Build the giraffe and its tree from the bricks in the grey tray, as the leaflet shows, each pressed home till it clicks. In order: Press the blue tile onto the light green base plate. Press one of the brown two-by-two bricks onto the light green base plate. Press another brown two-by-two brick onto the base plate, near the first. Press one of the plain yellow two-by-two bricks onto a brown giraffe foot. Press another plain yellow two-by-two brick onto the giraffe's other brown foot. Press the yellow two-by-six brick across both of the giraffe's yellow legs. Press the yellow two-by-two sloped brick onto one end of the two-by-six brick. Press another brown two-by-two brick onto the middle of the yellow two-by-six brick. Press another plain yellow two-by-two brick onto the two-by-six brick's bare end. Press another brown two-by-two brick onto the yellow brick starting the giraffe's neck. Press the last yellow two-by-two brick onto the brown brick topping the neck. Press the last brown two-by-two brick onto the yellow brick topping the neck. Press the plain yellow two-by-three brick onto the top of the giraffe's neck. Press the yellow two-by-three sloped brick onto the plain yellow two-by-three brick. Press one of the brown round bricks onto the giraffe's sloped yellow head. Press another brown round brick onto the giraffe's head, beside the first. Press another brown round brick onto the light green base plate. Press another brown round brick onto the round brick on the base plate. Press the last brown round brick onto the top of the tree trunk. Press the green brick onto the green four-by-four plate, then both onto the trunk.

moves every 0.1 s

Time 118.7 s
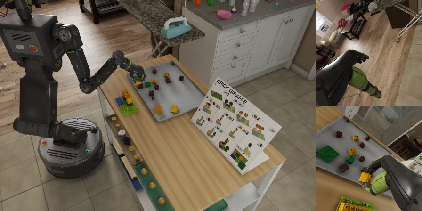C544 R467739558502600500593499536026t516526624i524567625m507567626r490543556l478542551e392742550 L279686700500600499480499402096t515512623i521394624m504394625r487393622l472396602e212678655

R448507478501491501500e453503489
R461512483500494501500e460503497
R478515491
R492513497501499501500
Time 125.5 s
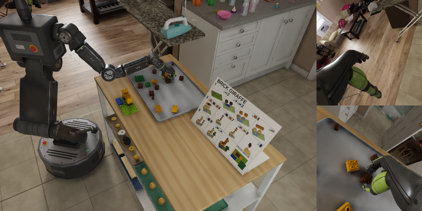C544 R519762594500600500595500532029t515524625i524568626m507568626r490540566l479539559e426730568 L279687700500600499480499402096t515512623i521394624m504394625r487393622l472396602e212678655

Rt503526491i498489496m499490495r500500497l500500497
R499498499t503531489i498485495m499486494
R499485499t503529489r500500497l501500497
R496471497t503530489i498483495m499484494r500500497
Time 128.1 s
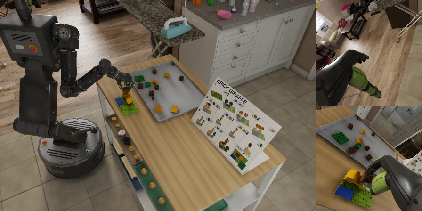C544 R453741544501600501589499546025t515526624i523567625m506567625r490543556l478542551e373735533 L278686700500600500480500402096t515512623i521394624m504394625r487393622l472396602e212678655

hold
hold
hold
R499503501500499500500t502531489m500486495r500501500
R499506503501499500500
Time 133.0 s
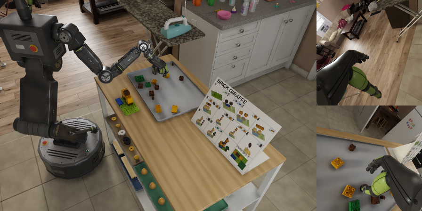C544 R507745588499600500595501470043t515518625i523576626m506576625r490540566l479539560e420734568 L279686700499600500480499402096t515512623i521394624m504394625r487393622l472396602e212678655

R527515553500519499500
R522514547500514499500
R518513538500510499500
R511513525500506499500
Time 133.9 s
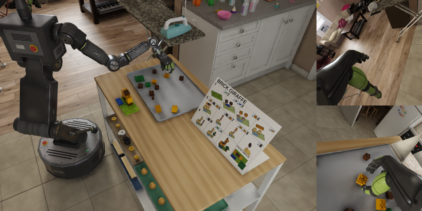C544 R517754610500600500587500450043t515518625i523576626m506576625r490540566l479539560e429727588 L279687700499600499480499402096t515512623i521394624m504394625r487393622l472396602e212678655

hold
hold
R499498498
R498498498
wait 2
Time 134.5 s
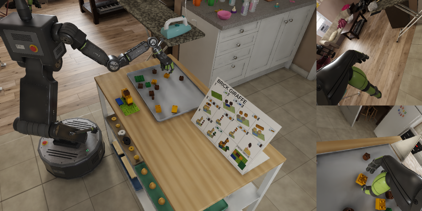C544 R517754610500600500587500451043t515518625i523576626m506576625r490540566l479539560e429727588 L279687700499600499480499402096t515512623i521394624m504394625r487393622l472396602e212678655

hold
R500506499
R501513498
R500516498
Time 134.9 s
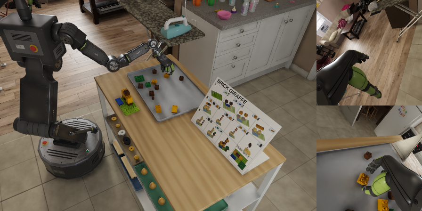C544 R517758609500600500587500451043t515518625i523576626m506576625r490540566l479539560e429728588 L279687700500600499480499402096t515512623i521394624m504394625r487393622l472396602e212678655

R500515499t500507500i500494500m500494500
R499511499t500513500i500488500m500488500
R499506499t500512500i500488500m500488500
Rt500505499i500497499m500498499
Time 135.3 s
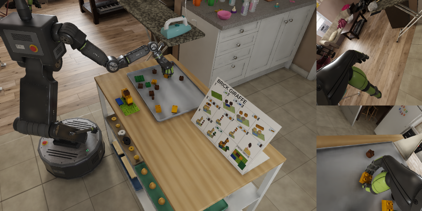C544 R518762609500600500587500450028t515525625i524567626m507568626r490540566l479539560e428728588 L279687700500600499480499402096t515512623i521394624m504394625r487393622l472396602e212678655

R498501500t502516495i499494498m499495497r500501498l500500498
Rt503528490i498489496m499489495r500500497
R499498500t503531488i498485495m499486494r500500497l501500497
R499486499t503531488i498483495m500484494r500500497
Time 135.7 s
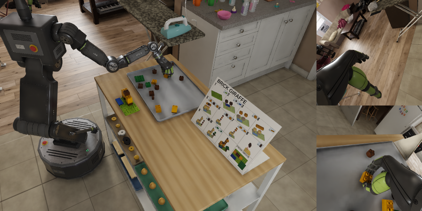C544 R517763609500600500587500450026t515527624i523568625m506568625r490540563l479539558e428729588 L279687700500600499480499402096t515512623i521394624m504394625r487393622l472396602e212678655

R497472496500498500500r500500497l501501497
R487464484500494500500r500500497
R475463470500489500500r500500497l500500498e490512469
R466467459501485500500r500500497l500500498e482516459
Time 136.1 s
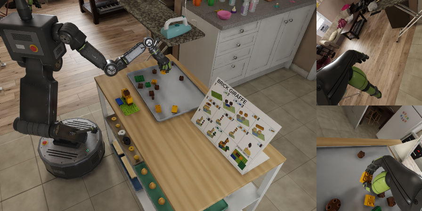C544 R512749603501600500591499459025t515527624i524568625m507568625r490540560l479540554e426731581 L279687700499600499480499402096t515512623i521394624m504394625r487393622l472396602e212678655

R461473453501481500500e476516456
R459478451500478501500
R459481450500477501500r500501498l500501498
R458484449500476501500
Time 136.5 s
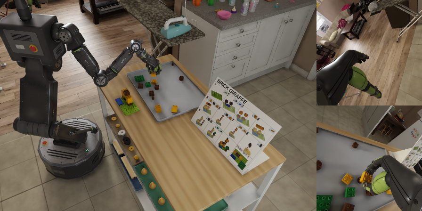C544 R492738579501600501600499493025t515527624i524568625m507568625r491541557l479540552e414737562 L279687700500600499480499402096t515512623i521394624m504394625r487393622l472396602e212678655

R457487448500475501500
R457490448500475500500t504530488r499502499l500501499
R457493448500476500500e465498461
R457496448501478501500e460491453
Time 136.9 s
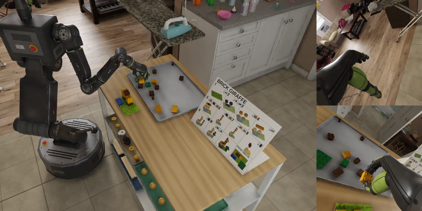C544 R476735560502600500597498526025t515527624i524568625m507568625r490542556l478541551e399738546 L278687700500600499480499402096t515512623i521394624m504394625r487393622l472396602e212678655

R459499449501481501500e453483448
R463503454500485500500e455485462
R469508462500489500500
R481513477501494501500
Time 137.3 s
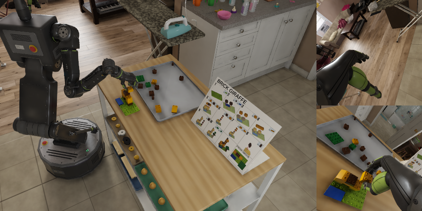C544 R458737538502600501587498549025t515527624i524568625m507568625r490542556l478542551e380733530 L278686700500600500480500402096t515512623i521394624m504394625r487393622l472396602e212678655

R493514491
R499509499
R500503500
hold
hold
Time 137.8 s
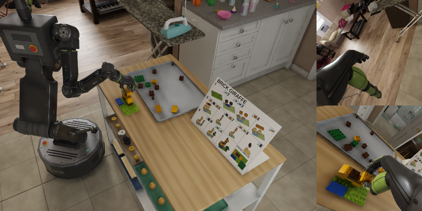C544 R457741537501600502587499549025t515527624i524568625m507568625r490542556l478542551e377734531 L278686700500600500480500402096t515512623i521394624m504394625r487393622l472396602e212678655

hold
hold
R501500501
R502500502
hold
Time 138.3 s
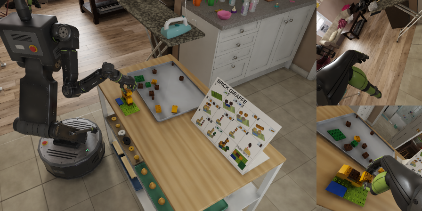C544 R458741538501600501587499549025t515527624i524568625m507568625r490542556l478542551e377734531 L278686700500600500480500402096t515512623i521394624m504394625r487393622l472396602e212678655

hold
hold
R499502501
R498505501500501499500
R499509500
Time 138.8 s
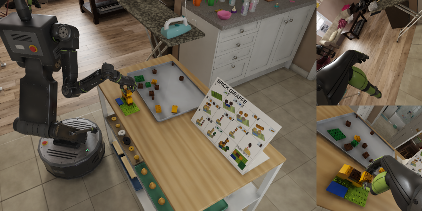C544 R457742538501600502587498549025t515527624i524568625m507568625r490542556l478542551e376734532 L278686700500600500480500402096t515512623i521394624m504394625r487393622l472396602e212678655

R500511500
R499510502
R499507503
R500505502
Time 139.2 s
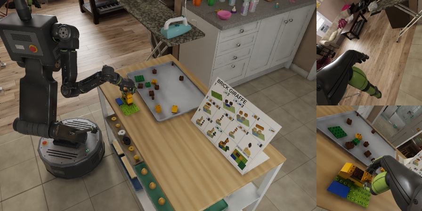C544 R457746538501600502587498549025t515527624i524568625m507568625r490542556l478542551e374736534 L278686700500600500480500402096t515512623i521394624m504394625r487393622l472396602e212678655

R500504500
R498502500499501498500
R497500500499501497500
R500500499502500499500
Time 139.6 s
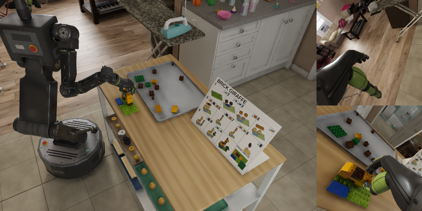C544 R457747538504600501588496548025t515527624i524568625m507568625r490542556l478542551e372737535 L278686700500600500480500402096t515512623i521394624m504394625r487393622l472396602e212678655

R503500498505499503500
R504501500501500505500
R504501503496501505500
R500501504494500500500
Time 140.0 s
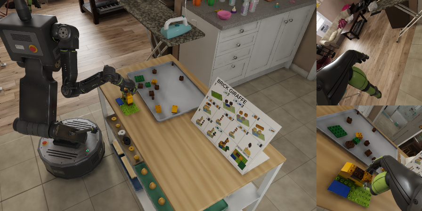C544 R458747538499600501588501548025t515527624i524567625m507568625r490542556l478542551e375735533 L278686700500600500480500402096t515512623i521394624m504394625r487393622l472396602e212678655

R497501503495499495500
R496501500501500494500
R497501497506501496500
R500501498504501501500
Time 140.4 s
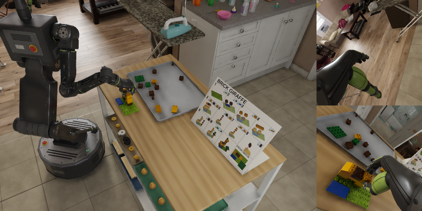C544 R457747538505600503588494547025t515527624i524568625m507568625r490542556l478542551e371737535 L278687700500600500480499402096t515512623i521394624m504394625r487393622l472396602e212678655

R502502500499500504500
R502504501498499503500
R502505501
R501508501e500503505
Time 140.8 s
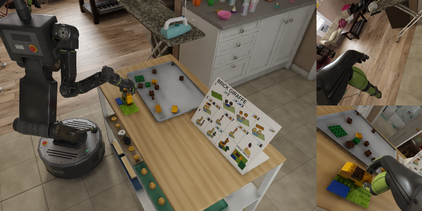C544 R457748538502600501588498548025t515527624i524567625m507567625r490542556l478542551e373736534 L278687700500600500480500402096t515512623i521394624m504394625r487393622l472396602e212678655

R501511500e499504507
R501509500
hold
hold
hold
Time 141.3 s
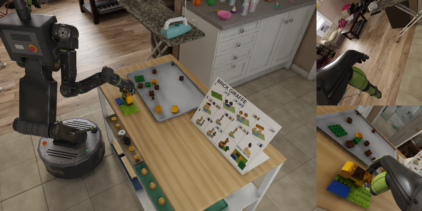C544 R457748538503600501588497548025t515527624i524567625m507567624r490542556l478542551e373737535 L278687700500600500480500402096t515512623i521394624m504394625r487393622l472396602e212678655

R501505500t501517496i499492498m499492498
R501502500t500501500i500500501m500499500
R501501500t500498500i500502500m500502500
R501499500t500497500i500504500m500504500
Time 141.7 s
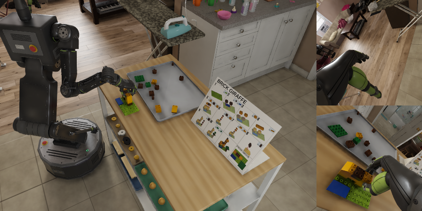C544 R457748538502600501588498548030t515524624i524569626m507569625r490542556l478542551e373736535 L278686700500600500480500402096t515512623i521394624m504394625r487393622l472396602e212678655

R500498501t500494499i500507499m500507500r500499502l500499501
R500495501t500494500m500507500r500497503l501498505
R502485502t500496500i500503500m500503500r500498506l500499504
R508476505500501500500t500499500r500499504l501498504
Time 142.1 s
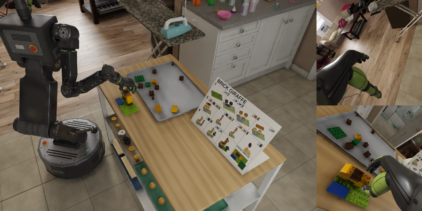C544 R458744539502600501588498548042t515518624i524575625m507575625r490540561l478540555e374736533 L278686700500600500480500402096t515512623i521394624m504394625r487393622l472396602e212678655

R525479516500506501500t500501500m499499500r500500503l500499504
R542489528500511501500t500499500i500501500m499501500r500500502l501499504
R551504534499515500500r500500502l500501503
R553516535499517500500r500500502l501500502
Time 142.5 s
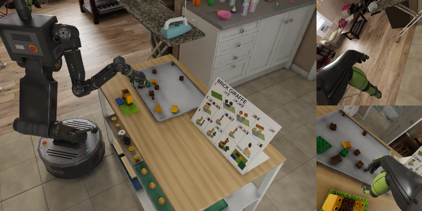C544 R476742550500600501595499532043t515518624i524576625m506576625r490540564l478539559e390735535 L278686700500600500480500402096t515512623i521394624m504394625r487393622l472396602e212678655

R547524532499516500500r500500502l500500501e532508529
R538527526499513500500r500500502e523508528
R524524517500507500500
R513518509500503499500
